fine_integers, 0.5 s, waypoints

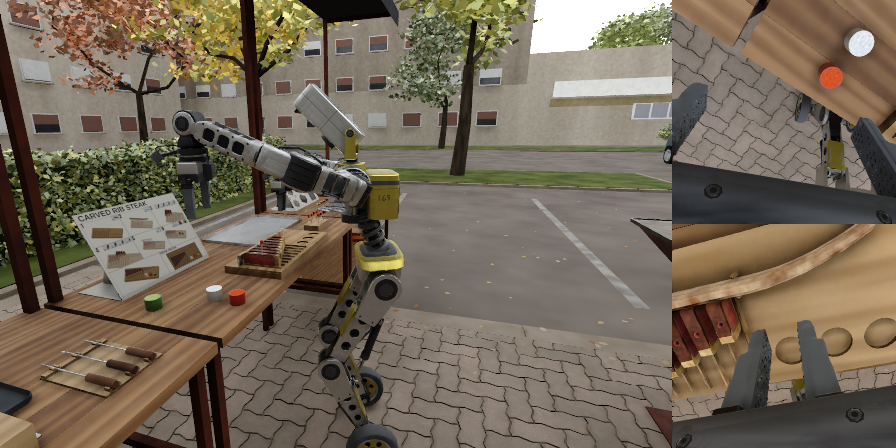R 329 -239 180, 2 0 -100, -33 -94 -1, 22. L 464 419 322, 0 0 -100, 0 -100 0, 110. Base. Camera 152 1340 518, -4 -97 -26, -100 4 -1
32939,-23892,17989,-30919,5325,-350,2185,46448,41886,32223,31402,27,-3,11000,0,0,0

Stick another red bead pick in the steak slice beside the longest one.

26110,-40966,17809,-30956,5319,-8,2185,46436,41883,32237,31413,27,6,11000,0,2,3
